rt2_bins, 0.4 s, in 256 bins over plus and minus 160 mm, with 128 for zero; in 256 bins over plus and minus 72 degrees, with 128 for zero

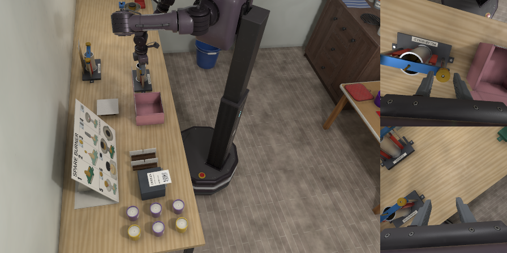R 518 -128 1058, 41 10 -91, 13 -99 -5, 50. L 413 150 960, 0 0 -100, -74 67 0, 40. Base. Camera -377 1257 2105, 24 -59 -77, -88 -47 9

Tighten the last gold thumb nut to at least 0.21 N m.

0 128 128 128 128 128 128 140 122 130 161 121 115 153 140 128 128 128
